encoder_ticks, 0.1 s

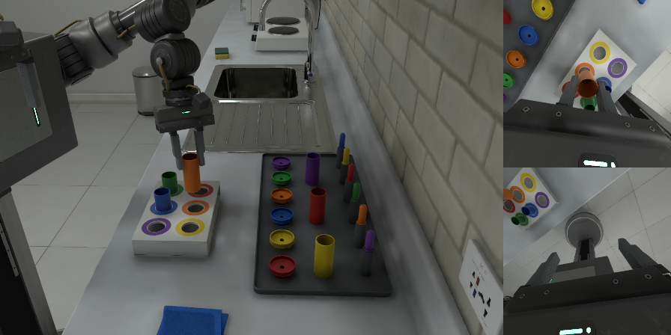R joints 146 22 -84 126 -74 57 -154, 296 -113 342, 0 0 -100, 0 -100 0, 110. L joints 121 29 -104 124 -67 14 142, 462 144 160, 15 -15 -98, -71 -71 0, 34. Torso joints 717. Base. Camera 909 -556 606, -35 80 -49, 92 40 -2
3704,2299,1096,3485,1211,2693,300,110,3430,2376,859,3461,1281,2207,3669,34,717,0,0,2048

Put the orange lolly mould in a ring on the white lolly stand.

3704,2298,1096,3484,1210,2692,300,110,3429,2377,859,3460,1282,2206,3668,31,717,0,0,2048
